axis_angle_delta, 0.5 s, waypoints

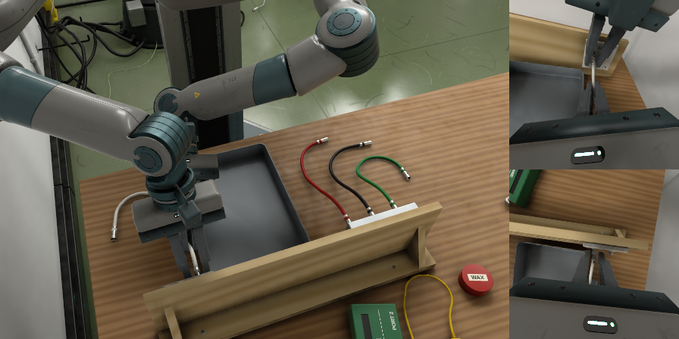R 744 -170 883, 30 5 -95, 6 -100 -3, 21. L 671 -175 861, 86 -13 -49, 5 -94 34, 6. Base. Camera 1097 -172 1578, -61 17 -77, 27 96 0

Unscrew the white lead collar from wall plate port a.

right position: 0.1 -0.2 -0.2; rotation: 1.00 0.04 0.00 54.4
left position: 0.0 0.1 -0.1; rotation: 0.55 0.59 -0.58 0.5; gripper: 0.0
base: 0.0 0.0 0.0
